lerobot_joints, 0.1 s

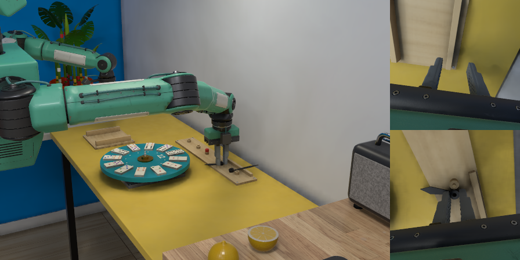R joints 93 12 -116 59 -75 70 -38, 740 -91 783, 1 0 -100, 99 -14 1, 16. L joints 98 72 -107 110 89 -81 37, 514 418 844, 0 0 -100, 2 100 0, 42. Torso joints 541. Base. Camera -94 -1458 1461, 44 83 -33, 88 -47 0
{"right_j1.pos": 93.1, "right_j2.pos": 12.5, "right_j3.pos": -115.7, "right_j4.pos": 59.2, "right_j5.pos": -74.7, "right_j6.pos": 69.6, "right_j7.pos": -38.4, "right_grip.pos": 14, "left_j1.pos": 98.3, "left_j2.pos": 72.2, "left_j3.pos": -106.8, "left_j4.pos": 110.5, "left_j5.pos": 89.2, "left_j6.pos": -80.8, "left_j7.pos": 37.0, "left_grip.pos": 38, "t1.pos": 540.8, "forward.pos": 0.0, "left.pos": 0.0, "turn_left.pos": 0.0}

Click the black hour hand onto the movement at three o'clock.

{"right_j1.pos": 93.1, "right_j2.pos": 12.5, "right_j3.pos": -115.7, "right_j4.pos": 59.2, "right_j5.pos": -74.7, "right_j6.pos": 69.6, "right_j7.pos": -38.4, "right_grip.pos": 6, "left_j1.pos": 98.3, "left_j2.pos": 72.2, "left_j3.pos": -106.8, "left_j4.pos": 110.4, "left_j5.pos": 89.2, "left_j6.pos": -80.8, "left_j7.pos": 37.0, "left_grip.pos": 38, "t1.pos": 540.7, "forward.pos": 0.0, "left.pos": 0.0, "turn_left.pos": 0.0}
